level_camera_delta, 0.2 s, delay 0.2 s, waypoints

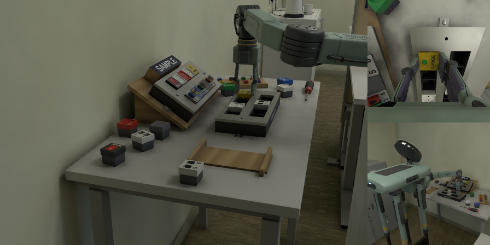R 207 397 1389, 0 100 0, 94 0 -33, 44. Base. Camera 464, -1 35 94, 100 1 0

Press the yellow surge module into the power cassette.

R500514500500499500489
